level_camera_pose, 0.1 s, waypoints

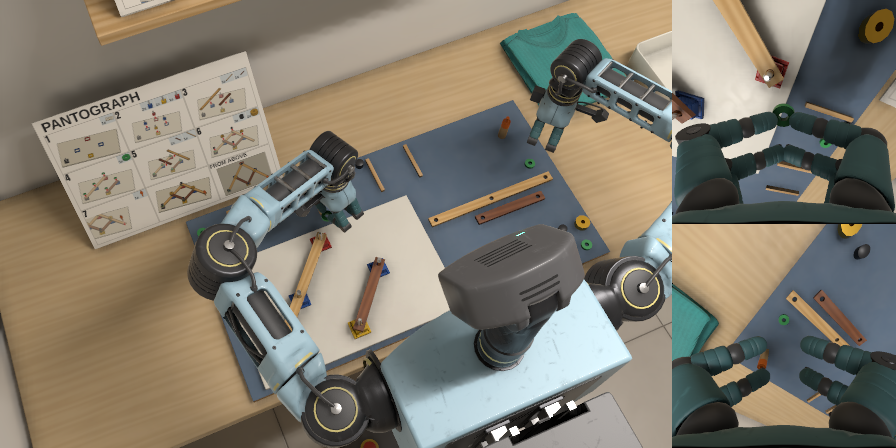R 409 1285 827, 0 100 0, -42 0 -91, 28, tips 19 -22 109, 19 22 109, -19 23 109, -19 -22 109. L -18 1345 684, -1 100 1, -67 -2 74, 10, tips 19 12 109, 19 -14 109, -19 -6 108, -19 6 108. Base. Camera 2242, -1 90 44, 100 1 0
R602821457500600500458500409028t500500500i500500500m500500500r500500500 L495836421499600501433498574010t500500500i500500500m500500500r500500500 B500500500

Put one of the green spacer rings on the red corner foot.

Rt500501500i500500499 L492832413500600500433500574000t500495496i500510493m500506495r500494496
